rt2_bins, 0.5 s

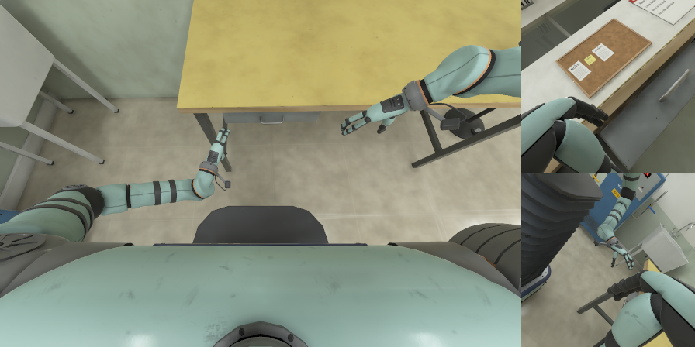R 393 -284 898, 0 0 -100, 0 100 0, 81, tips 12 -11 103, 18 88 105, 3 89 105. L 454 132 722, 77 -22 -60, -58 18 -80, 81, tips 12 11 103, 18 -89 104, 4 -89 105. Base. Head 0 63. Camera 127 -1 1321, 32 0 -95, 0 -100 0

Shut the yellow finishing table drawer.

0 118 124 135 128 128 125 0 128 128 128 128 128 128 128 128 128 101 152 150 138 161 123 0 128 128 128 128 128 128 128 128 128 128 128 128 128 128
